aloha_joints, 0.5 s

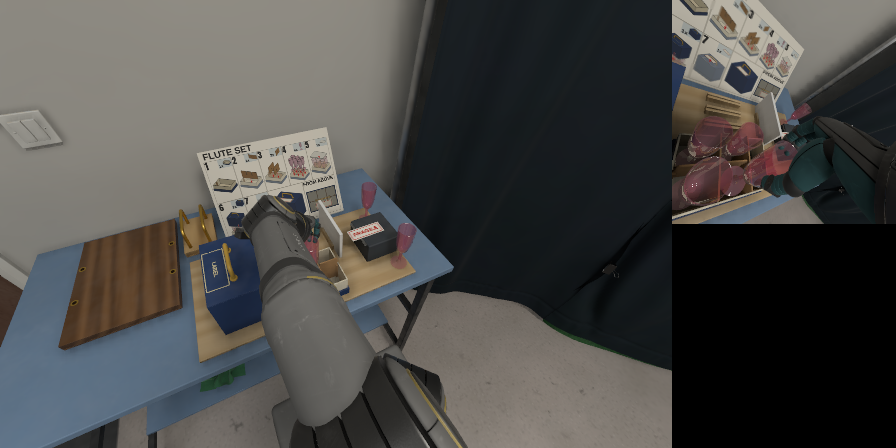R joints 49 -26 57 127 -14 47 62, 401 16 1040, 0 -4 -100, 70 -71 3, 40, tips 13 13 105, 18 65 105, 4 66 106. Torso joints 537. Base. Camera 12 125 1512, 64 -30 -71, -42 -91 0
[0.848, -0.461, 0.988, 2.210, -0.239, 0.822, 1.082, 0.49, 0.013, 0.013, 0.105, 0.018, 0.065, 0.105, 0.004, 0.066, 0.106, 0.537, 0.000, 0.000, 0.000]

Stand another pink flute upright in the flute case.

[0.976, -0.427, 1.163, 2.296, -0.295, 0.690, 1.205, 0.31, 0.013, 0.026, 0.103, 0.017, 0.058, 0.104, 0.004, 0.061, 0.105, 0.537, 0.000, 0.000, 0.000]
